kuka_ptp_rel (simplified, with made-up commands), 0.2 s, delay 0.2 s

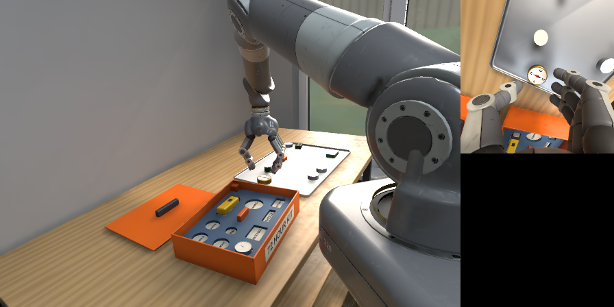R joints 72 62 -31 69 14 68 78, 69 -686 74, 0 1 -100, -92 40 0, 57, tips 0 -41 176, 30 39 178, 0 39 178, -30 39 178. Torso joints 861. Base. Camera 315 243 484, -13 -93 -35, -98 18 -9

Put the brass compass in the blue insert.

PTP_REL {A1 0.03, A2 0.16, A3 0.03, A4 -0.13, A5 0.06, A6 -0.04, A7 0.03}
GRIP(56.7)
